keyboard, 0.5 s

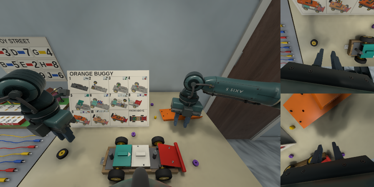R 186 365 277, -4 99 -13, 97 1 -24, 32. L -259 314 183, 1 100 0, 98 0 -22, 25. Base. Head 0 35. Camera 443, 0 57 82, 100 0 0

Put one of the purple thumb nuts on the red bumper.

R> a34 f11 w117 e17 z3
